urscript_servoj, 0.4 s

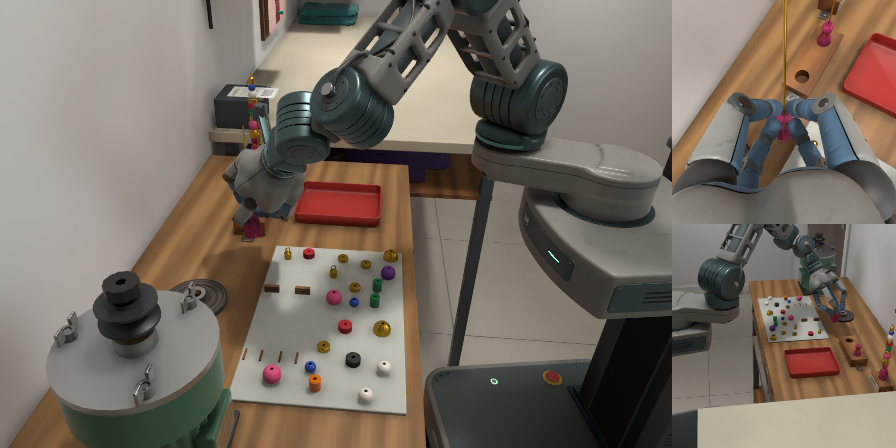R joints 26 -61 37 103 52 31 -151, 639 -63 112, 32 -59 -74, -79 25 -55, 16, tips 0 -16 157, 16 0 157, 0 19 158, -19 0 158. Torso joints 522. Base. Camera 571 719 555, -8 -84 -53, -100 9 1
servoj([0.4623, -1.0648, 0.6471, 1.8045, 0.9085, 0.5488, -2.6366])
rq_move(230)
set_thumb([0.000, -0.016, 0.157])
set_index([0.016, 0.000, 0.157])
set_middle([0.000, 0.019, 0.158])
set_ring([-0.019, 0.000, 0.158])
set_torso([0.522])
set_base([0.000, 0.000, 0.0000])

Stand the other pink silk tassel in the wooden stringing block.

servoj([0.4709, -1.0985, 0.7549, 1.9173, 1.0892, 0.3156, -2.6607])
rq_move(253)
set_thumb([0.000, -0.014, 0.156])
set_index([0.010, 0.001, 0.155])
set_middle([-0.001, 0.012, 0.155])
set_ring([-0.012, 0.001, 0.155])
set_base([0.000, 0.000, -0.0002])
